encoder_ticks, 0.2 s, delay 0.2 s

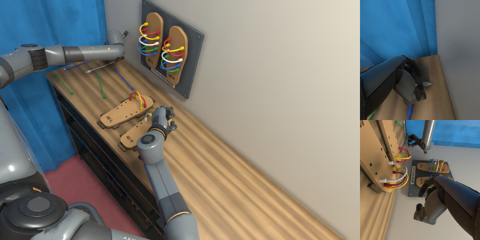R joints 58 69 -83 122 -30 -34 54, 581 -46 136, 87 -2 -50, 20 93 30, 8, tips 17 29 108, 25 64 109, 6 44 75, -13 40 67. L joints 45 56 -44 64 38 -90 135, 650 545 17, 33 2 -95, 42 -90 12, 8, tips 17 -29 108, 25 -64 109, 6 -44 75, -13 -40 67. Torso joints 618. Base. Camera 166 -424 779, 51 42 -75, 75 -64 15
2708,2836,1103,3434,1710,1660,2661,8,17,29,108,25,64,109,6,44,75,-13,40,67,2557,2686,1546,2778,2479,1029,3585,8,17,-29,108,25,-64,109,6,-44,75,-13,-40,67,618,0,0,2048

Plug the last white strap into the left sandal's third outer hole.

2708,2836,1103,3434,1710,1661,2661,9,17,28,108,26,64,109,6,44,75,-13,40,67,2555,2684,1544,2778,2475,1033,3586,8,17,-29,108,26,-64,109,6,-43,76,-13,-40,66,618,0,0,2048
